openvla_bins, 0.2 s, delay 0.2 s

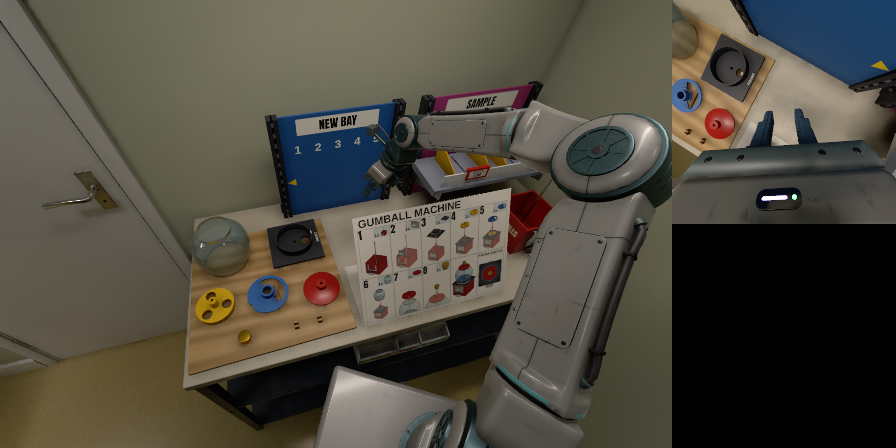R 94 -96 816, -34 45 83, 64 -54 55, 30. Base. Head 15 49. Camera 766, 0 -66 -75

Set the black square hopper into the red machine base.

95 141 144 134 119 119 69 128 128 128 128 128
